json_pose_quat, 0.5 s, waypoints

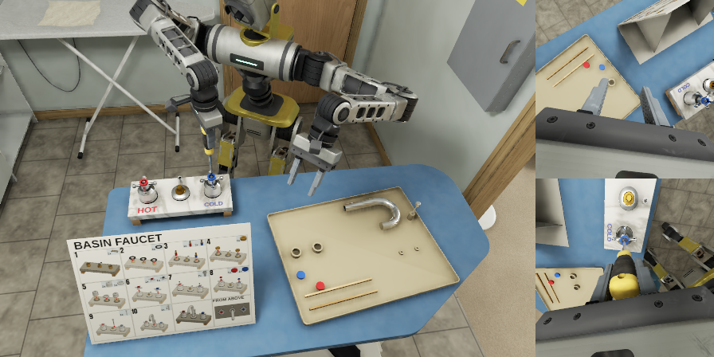R 441 27 292, 0 0 -100, -65 -76 0, 31. L 498 319 297, 46 -11 -88, -24 -97 0, 50. Base. Camera 1108 426 1040, -61 -20 -76, -36 93 5
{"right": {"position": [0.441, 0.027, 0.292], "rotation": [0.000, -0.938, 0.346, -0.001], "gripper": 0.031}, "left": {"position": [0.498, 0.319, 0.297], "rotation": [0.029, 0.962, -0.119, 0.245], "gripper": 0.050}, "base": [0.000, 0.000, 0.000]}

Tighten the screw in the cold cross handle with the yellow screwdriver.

{"right": {"position": [0.441, 0.024, 0.292], "rotation": [0.000, -0.983, -0.181, -0.001], "gripper": 0.022}}
